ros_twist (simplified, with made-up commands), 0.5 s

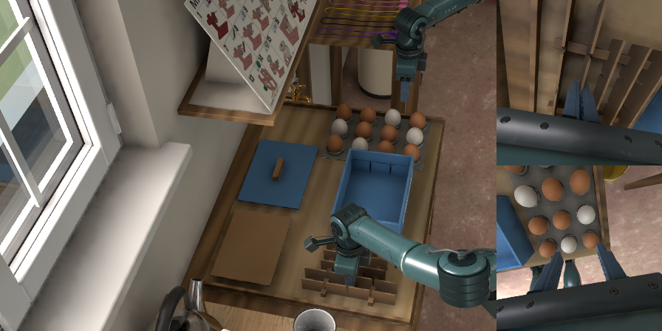R 384 -341 170, 0 0 -100, -18 -98 0, 53. L 529 159 38, 0 0 -100, -19 -98 0, 2. Base. Camera 513 1111 1428, 15 -68 -72, -99 -10 -11

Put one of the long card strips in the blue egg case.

right_twist: {linear: {x: 0.000, y: 0.000, z: 0.000}, angular: {x: 0.00, y: 0.00, z: 0.00}}
right_gripper: {position: 0.053}
left_twist: {linear: {x: -0.002, y: -0.021, z: 0.130}, angular: {x: 0.00, y: 0.00, z: 0.06}}
left_gripper: {position: 0.000}
cmd_vel: {linear: {x: 0.000, y: 0.000}, angular: {z: 0.000}}
